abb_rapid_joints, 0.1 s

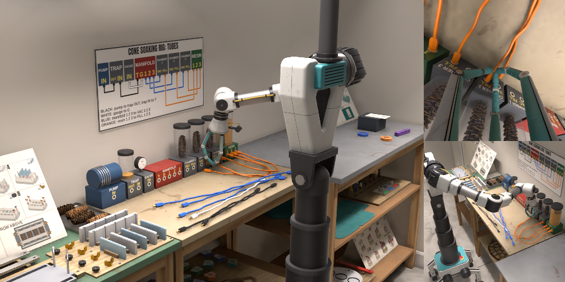R joints 64 45 -79 81 68 -71 -60, 681 -323 885, 17 2 -98, -12 99 0, 0, tips 0 -9 199, 4 3 200, -1 5 195. Torso joints 477. Base. Camera -890 1452 1634, 64 -72 -26, -75 -66 0
MoveAbsJ [64.2,44.6,-79.4,80.6,67.8,-70.6,-59.8], vmax, fine, tool0;
g_MoveTo 0.0;
Set_thumb [0.0,-9.3,198.8];
Set_index [3.6,3.3,199.9];
Set_middle [-1.1,4.8,194.9];
Set_torso [477.5];
Set_base [0.0,0.0,0.0];

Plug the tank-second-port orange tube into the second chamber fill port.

MoveAbsJ [64.7,43.9,-79.2,79.7,67.6,-70.3,-60.1], vmax, fine, tool0;
g_MoveTo 44.6;
Set_thumb [0.0,20.8,185.3];
Set_index [-33.7,-19.3,176.1];
Set_middle [22.7,-12.7,181.0];
Set_base [0.1,0.0,0.0];
